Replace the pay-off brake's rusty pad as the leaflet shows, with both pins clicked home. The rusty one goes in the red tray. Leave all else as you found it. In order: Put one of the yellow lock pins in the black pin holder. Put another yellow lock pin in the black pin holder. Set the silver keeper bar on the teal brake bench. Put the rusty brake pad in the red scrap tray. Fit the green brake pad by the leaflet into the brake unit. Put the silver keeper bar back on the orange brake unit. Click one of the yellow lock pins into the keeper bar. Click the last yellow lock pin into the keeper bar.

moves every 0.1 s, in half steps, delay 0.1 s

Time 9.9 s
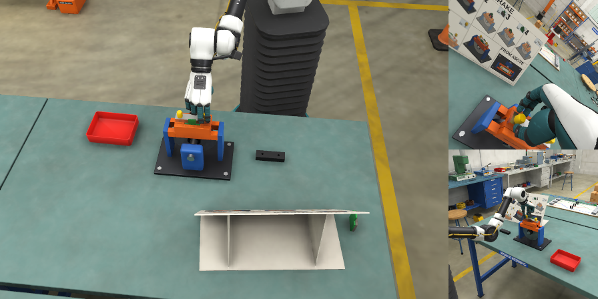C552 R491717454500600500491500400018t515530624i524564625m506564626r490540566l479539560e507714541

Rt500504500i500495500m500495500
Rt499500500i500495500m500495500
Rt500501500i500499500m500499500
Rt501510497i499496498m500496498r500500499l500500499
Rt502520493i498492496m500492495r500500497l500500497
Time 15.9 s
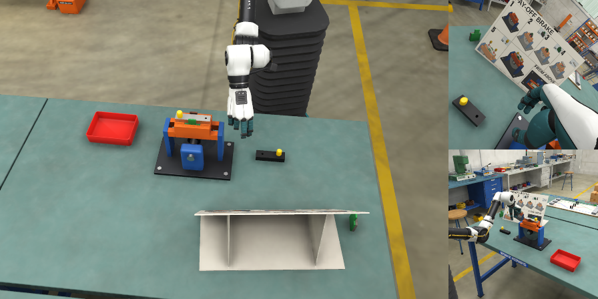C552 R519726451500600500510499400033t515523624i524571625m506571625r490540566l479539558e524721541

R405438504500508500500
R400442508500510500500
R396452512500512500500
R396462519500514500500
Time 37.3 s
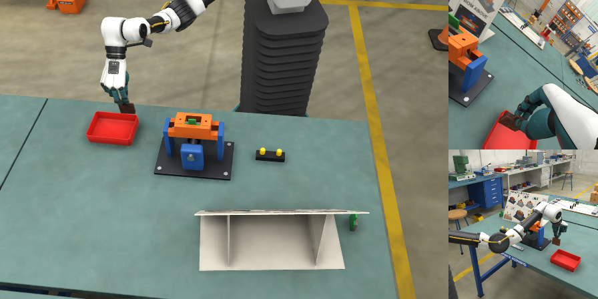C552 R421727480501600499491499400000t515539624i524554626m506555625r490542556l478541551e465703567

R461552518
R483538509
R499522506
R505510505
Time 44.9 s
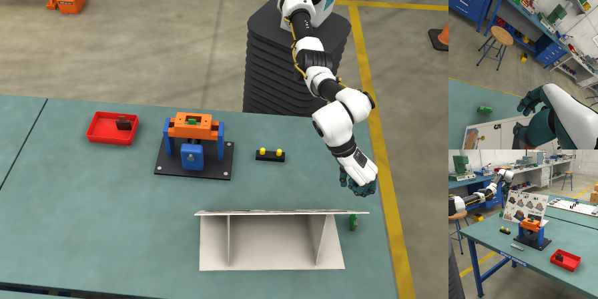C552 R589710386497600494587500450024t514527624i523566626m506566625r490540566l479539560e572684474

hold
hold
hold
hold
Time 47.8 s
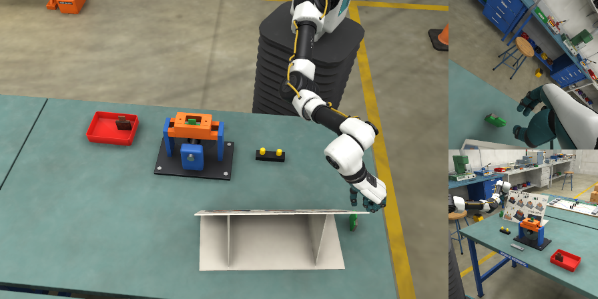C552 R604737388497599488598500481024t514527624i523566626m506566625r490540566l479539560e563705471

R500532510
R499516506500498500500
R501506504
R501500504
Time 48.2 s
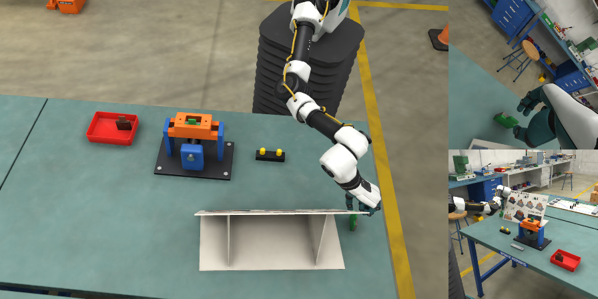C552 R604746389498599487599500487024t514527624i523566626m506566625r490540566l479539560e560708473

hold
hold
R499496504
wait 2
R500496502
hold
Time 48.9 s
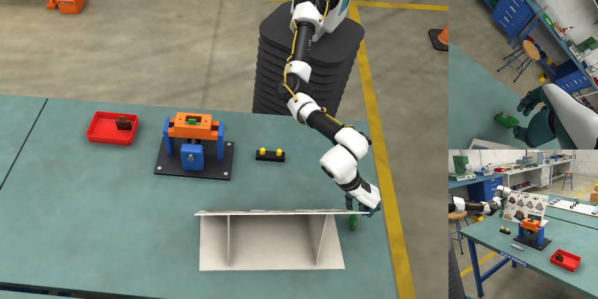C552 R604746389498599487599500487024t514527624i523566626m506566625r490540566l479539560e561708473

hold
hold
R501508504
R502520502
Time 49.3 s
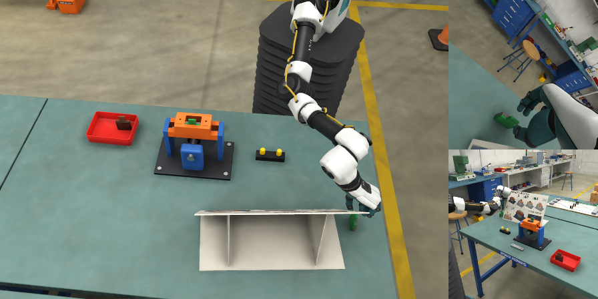C552 R604747389498599487599500487024t514527624i523566626m506566625r490540566l479539560e562708473

R502524502
R501518504
R499512506
R499506506
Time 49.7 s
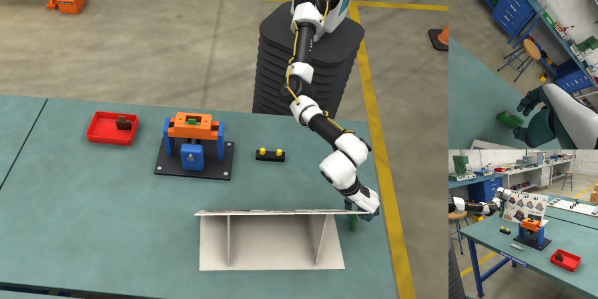C552 R605752388498599487599500487024t514527624i523566626m506566625r490540566l479539560e564710473

hold
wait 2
Rt501505500i500494500m500495500
hold
Rt500505500i500493500m500495500
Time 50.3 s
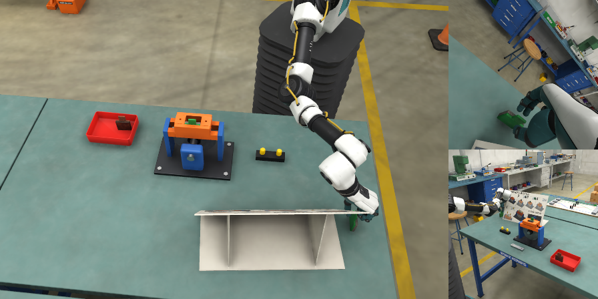C552 R605753389498599487599500487021t515528624i523565626m506565625r490540566l479539560e564710473

Rt500505500i500493500m500495500
Rt500504500i500493500m500495500
Rt500505500i500493499m500495500
Rt500505500i500494499m500495500
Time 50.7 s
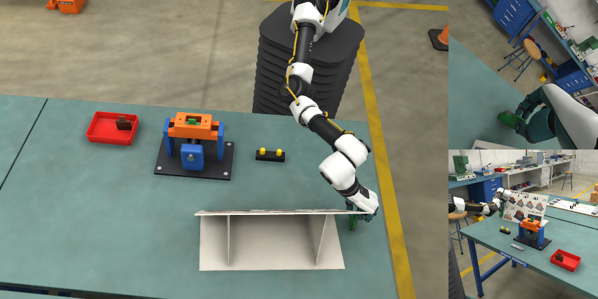C552 R605753389498599487599500487007t515535624i524556626m506558625r490540566l479539560e564710473

Rt500501500i500498500m500495500
Rt500504499i499497499m500499499
Rt501512495i498494497m500497497r500500498l500501498
Rt502520493i498491496m500494496r500500497l500500497
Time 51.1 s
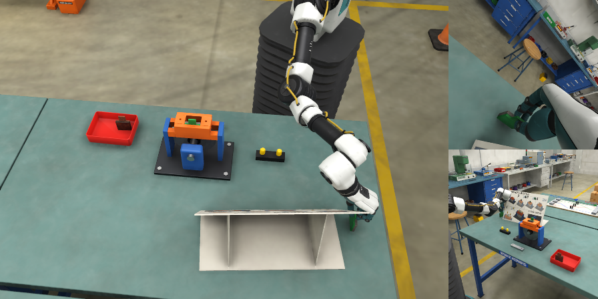C552 R605753389498599487599500487002t515536625i524553626m506553626r490540566l479539560e563710473

Rt502520492i498490496m499492496r500500497l501500497
R499484504i497489496m499491496r500500497l501500497
R499466506r500500497
R507444507500504500500r500500497l500500498
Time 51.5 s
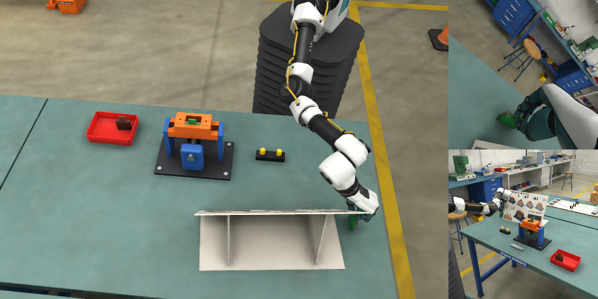C552 R605752389498599487599500487000t515539624i524553626m506554625r490540563l479539556e563710473

R520428510502512498500i498489495r500500497l500500498
R539414513504522497500
R556410515506530497500r500501497l500501498
R569410517505534495500
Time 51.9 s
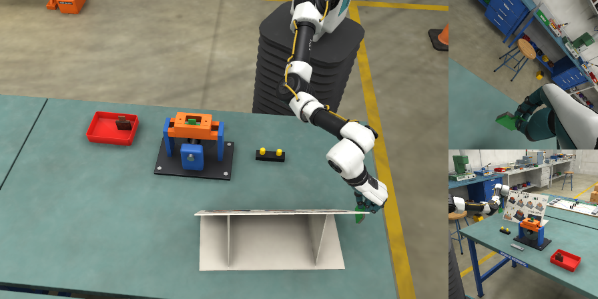C552 R609739389498599488598499478000t515538624i524552625m506554625r490540559l479539554e562708472

R571410517505536495500
R571408517505536495500t503519493i497490496r499501499l500501499
R571406519505536493500
R571408519505536493500
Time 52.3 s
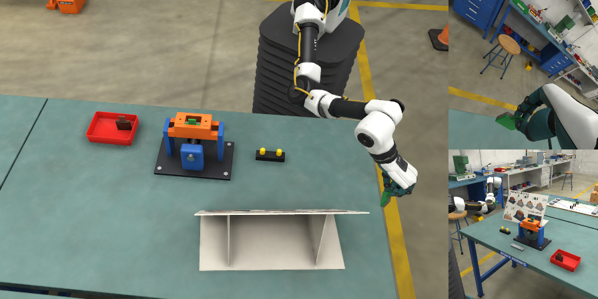C552 R623721392499600493589497454000t515538624i524552625m506554625r490541557l479541552e573708471

R569408517505538493500r500501499l500501499
R564414516503534493500
R558422515503530495500
R545438513502524498500
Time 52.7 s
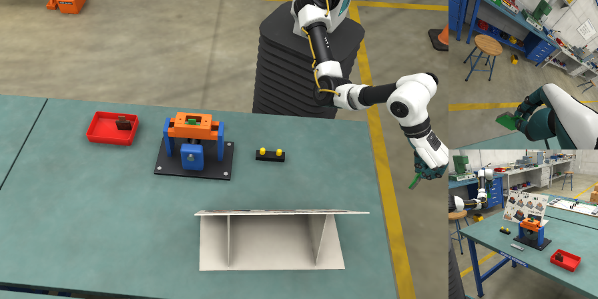C552 R638703395503600496574495433000t515538624i524552626m506554625r490542556l478542551e593705470

R531456510500516498500
R516476507500510498500
R505486505
R503492504
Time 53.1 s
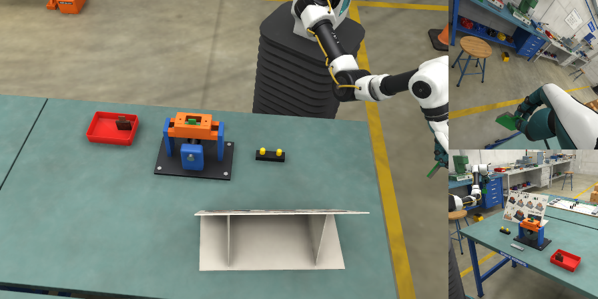C552 R645694397505600496564494424000t515538624i524552626m506554625r490542556l478542551e604700472

hold
R501494504
hold
hold
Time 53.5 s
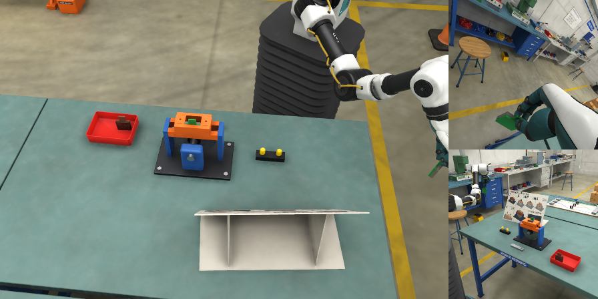C552 R646694397505600496564494423000t515538624i524552626m506554625r490542556l478542551e605699472

B499500498
B496501490
B492501478
B488502466
B484503456
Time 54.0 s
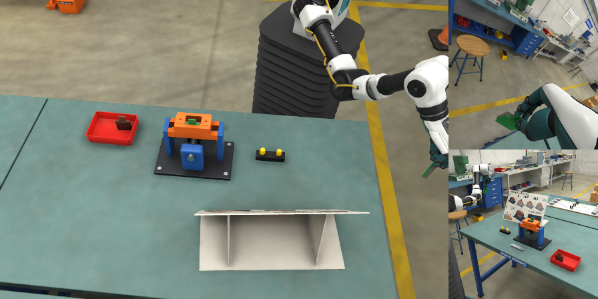C552 R639694397505600496562494421000t515538624i524552626m506554625r490542556l478542551e600699473

B480504446
Rt503518493i497488495r500501500 B477504437
B475505430
B473505425
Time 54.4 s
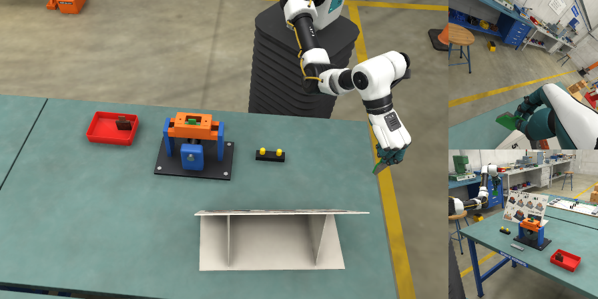C552 R603694399504600496549494413000t515538624i524552626m506554625r490543556l478542551e577699480

B472506422
B471506419
B471506418
B471506421
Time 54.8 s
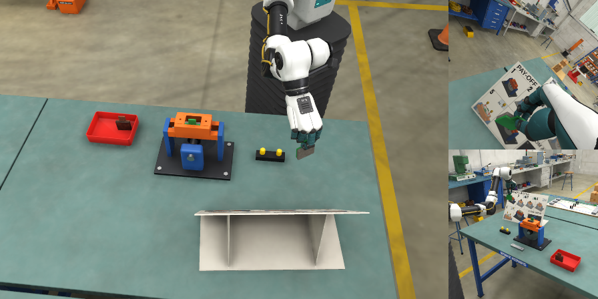C552 R553694413503600495528494404000t515538624i525552625m506554625r490543556l478542551e545699498

B472506425
B474505429
B478504437
B480504445
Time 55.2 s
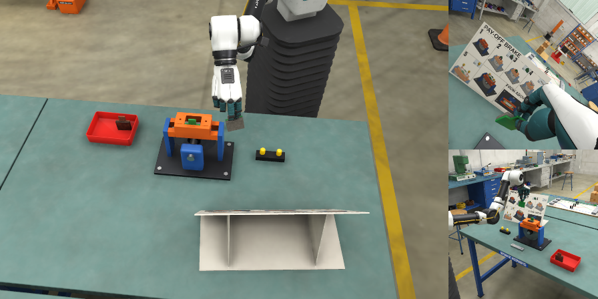C552 R507693438502600494506494400000t515538624i525552625m506554625r490543556l478542551e519699521

B483503454
B487502465
B492502476
B496501489
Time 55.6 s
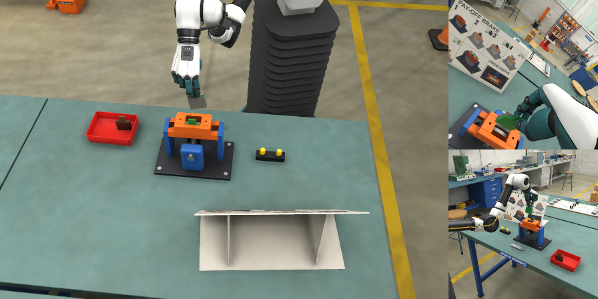C552 R482693458501600494492494401000t515538624i525552625m506554625r490543556l478542551e505699539

hold
Rt504519493
hold
hold
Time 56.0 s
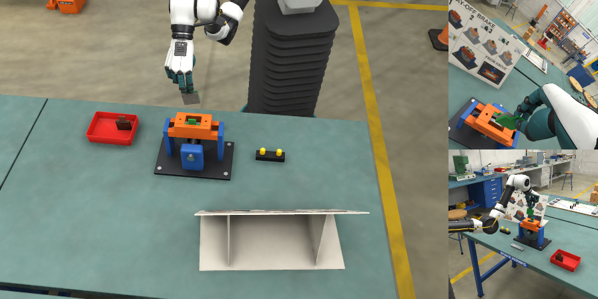C552 R479694460501600494490494401000t515538624i525552625m506554625r490543556l478542551e504699542

hold
hold
hold
hold
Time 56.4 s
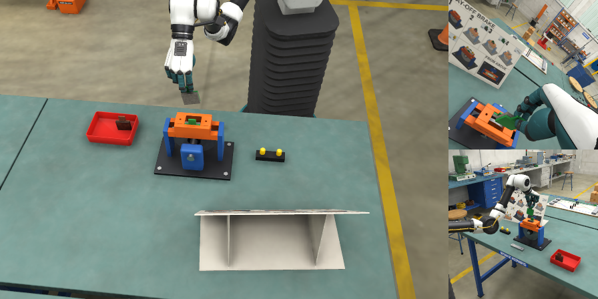C552 R479693460501600494490494401000t515538624i525552625m506554625r490543556l478542551e504699542

R506512497
R509528494500498500500
R509540494
R507538496
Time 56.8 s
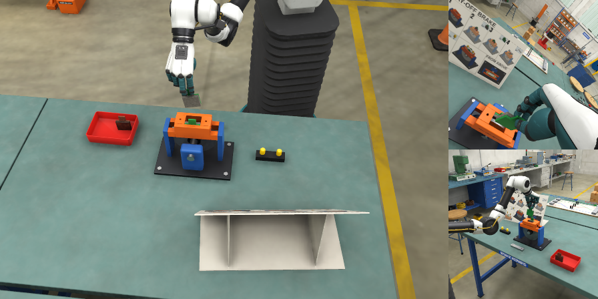C552 R479697459501600494491494401000t515538624i525552625m506554625r490543556l478542551e504701542

R504528499
R503514504i495488494
R503504504
R503502504
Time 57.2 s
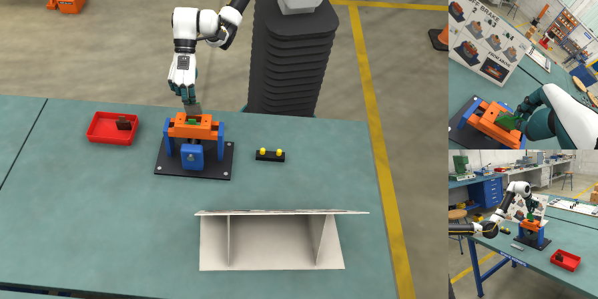C552 R480704458501600494491494401000t515538624i524552625m506554625r490543556l478542551e503706544

hold
hold
Ri499488495
hold
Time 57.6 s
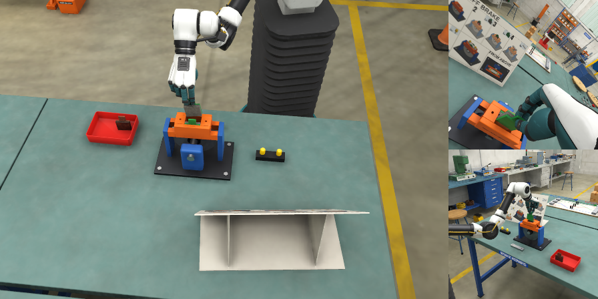C552 R480705458501600494491494401000t515538624i522552625m506553625r490543556l478542551e503706544

hold
R502500502500502500500
R500506502498504498500
R502512502
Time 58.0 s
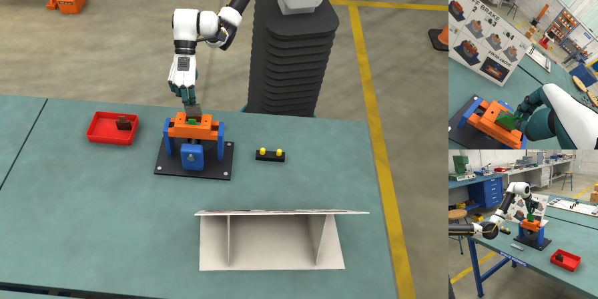C552 R480705458501600494490494401000t516538624i525552625m506553625r490543556l478542551e503706544

R500510502
R496504503500500502500
R495498505501500504500
R501498506500500510500
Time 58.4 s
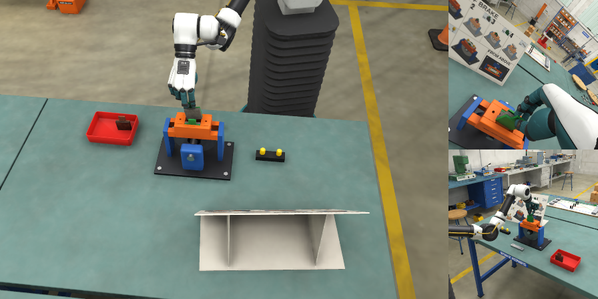C552 R479708458501600493489494401000t516538624i525552625m506553625r490543556l478542551e502708546

R511500504501500516500
R517504505502500520500
R520506506502500518500
R513508506
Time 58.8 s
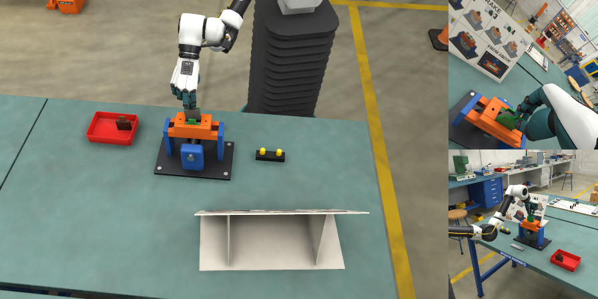C552 R480709459491599494490493401000t516538624i525552625m506553625r490543556l478542551e505711545

R505508505501500504500
R503506504
R502506502
R502502502
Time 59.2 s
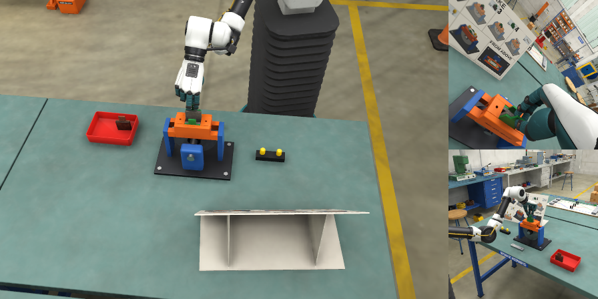C552 R481712459486599495490493401000t516538624i525552625m506553625r490543556l478542551e506714546

hold
hold
R503494504
R503496504
R503504504
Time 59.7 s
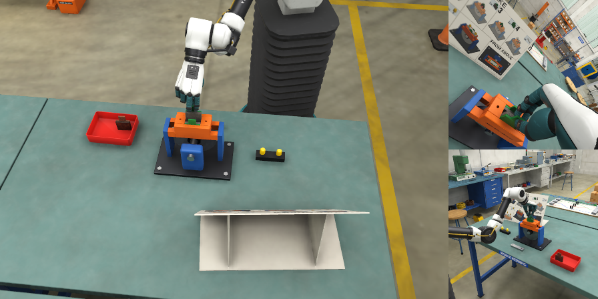C552 R481712459487599495490494401000t516538624i525552625m506553625r490543556l478542551e506714546

R502512502
R502518502
R502520502
R503518504
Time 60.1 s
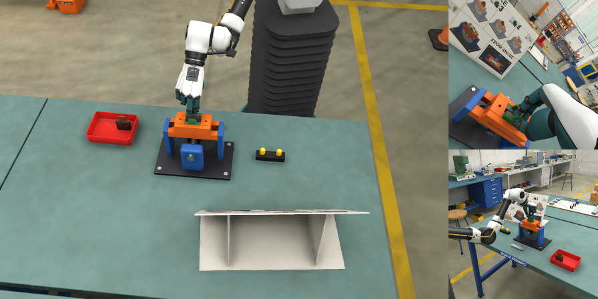C552 R481715459487599495490494401000t516538624i525552625m506553625r490543556l478542551e506716547

R503514504
Rt502519492i496487494m500493496
hold
hold
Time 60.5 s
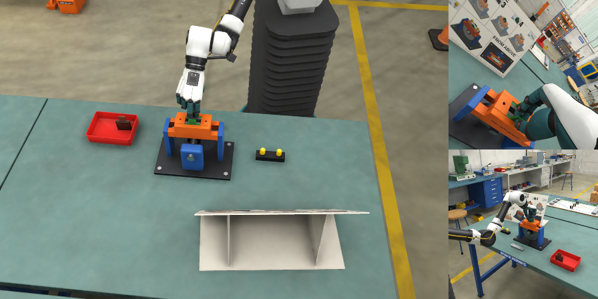C552 R481719459487599495490493401000t516538624i525552625m506553625r490543556l478542551e506718549

Rt501515495i496490496m499495498
Rt500505499i498497499m500498500
R503494504t500499500i500501500m500501500
R502490502t500497500i501503500m500503500
R502480502t500496500i501504500m500505500
R503468504m500504500
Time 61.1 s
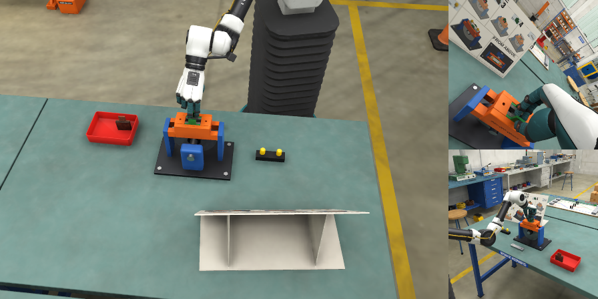C552 R481718459487599495490494401005t516535625i525555625m506555625r490543556l478542551e506718548

R503470504t500499500i500502500
R501476504i500503500r500499502l500499501
R500484502i499503500m500501500r500500504l501497503
R500488502r500499504l500499504
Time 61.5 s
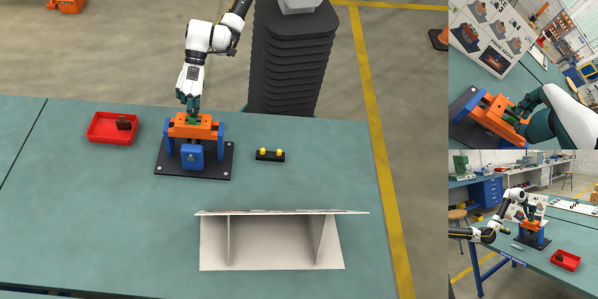C552 R481713459487599495490493401010t516533625i525558625m507559625r490542557l478541551e506715546

Ri499501500r500497504l500499503
Ri499500500r500498504l500501504
Rr500499505l501499504
Rr500501503
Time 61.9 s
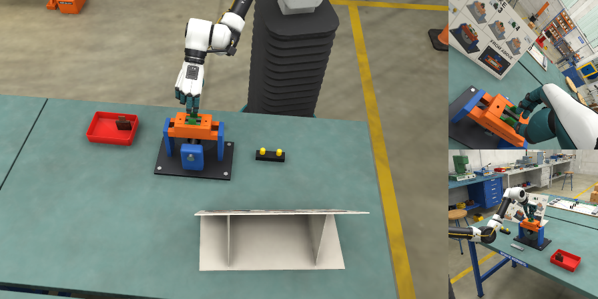C552 R481713459487599495490494401011t516533625i524560626m507559625r490540563l478540557e506714546

R503494506t499495500i500506500m500506500r500500502l501499502
R505490524502500498500t499487500i500513500m500514500r500500501
R505488544501500494500m500512500
R503504567502500491500t500493500
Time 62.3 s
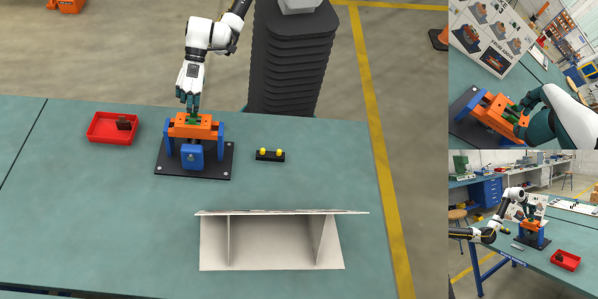C552 R482712461488599495490494401028t515525625i524569626m507569625r490540566l479539559e506715547

R504530581504500489500
R504560575504500489500
R505582556504500491500
R507596544505500493500
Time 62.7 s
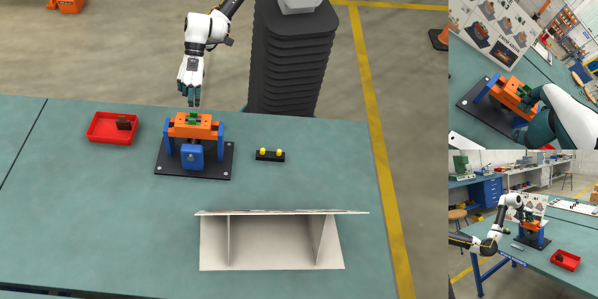C552 R482721476494600497490497401036t515521625i524573626m507573625r490540566l479539559e491721562

R506600540503500493500
R505598538501500494500
R503598536501500494500
R504586530501498496500
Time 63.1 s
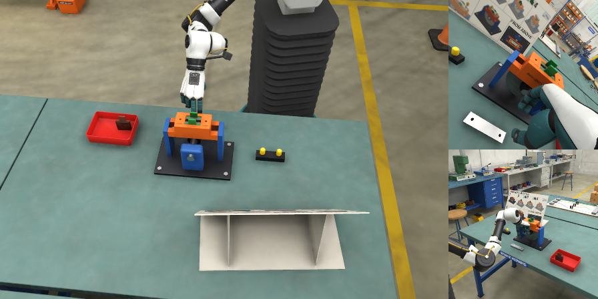C552 R483742484498600499490499401036t515521625i524573626m507573625r490540566l479539559e479724581

R504570522502500498500
R502548512
R501530504
R502514500
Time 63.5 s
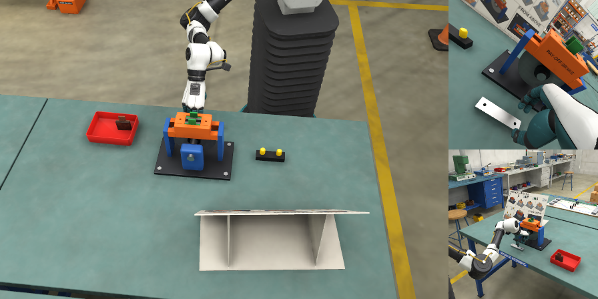C552 R483756487500600500490500401036t515521625i524573626m507573625r490540566l479539559e477727589

R502506502
R502500502
hold
hold
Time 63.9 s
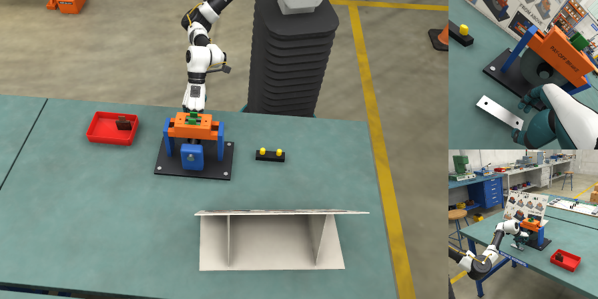C552 R484758487500600500490500401036t515521625i524573626m507573625r490540566l479539559e478728590

hold
hold
hold
R500496500
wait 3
R502508500500498500500
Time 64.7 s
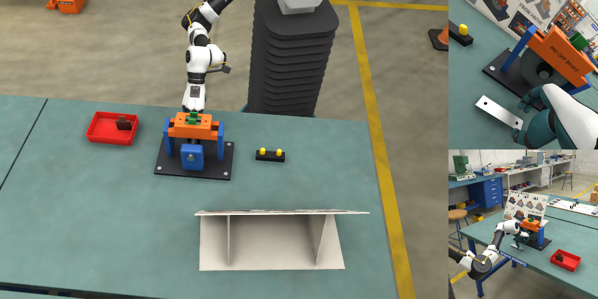C552 R483758487500600500490500401036t515521625i524573626m507573625r490540566l479539559e478728590

R502518500
R502524502
R502524502
R500520502
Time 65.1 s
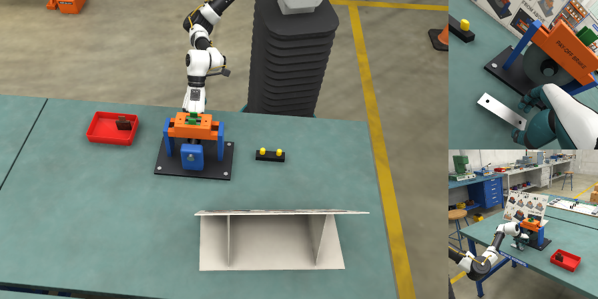C552 R483762487500600500491500400036t515521625i524573626m507573625r490540566l479539559e479730590

R500512502
R502506502
R502502502
R502500502
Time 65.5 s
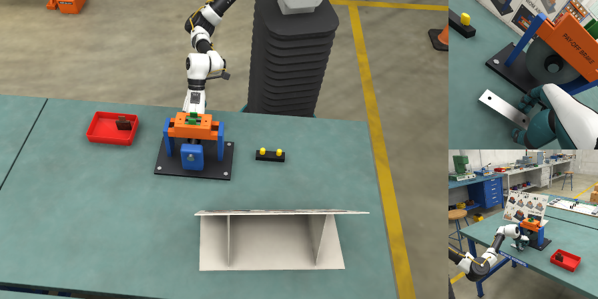C552 R483765487500600500490500400036t515521625i524573626m507573625r490540566l479539559e481732590

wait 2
Rt500506500i500494500m500495500
hold
Rt500506500i500494500m500495500
Rt500506500i500494500m500495500
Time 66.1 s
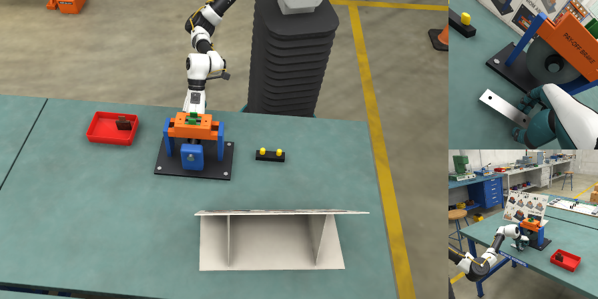C552 R483765487500600500490500400029t515524625i524568626m507569625r490540566l479539559e481732590

Rt500505500i500494500m500495500
Rt500506499i500494499m500495500
Rt500503499i500497499m500499500
Rt501513496i499493498m499496498r500500499l500500499
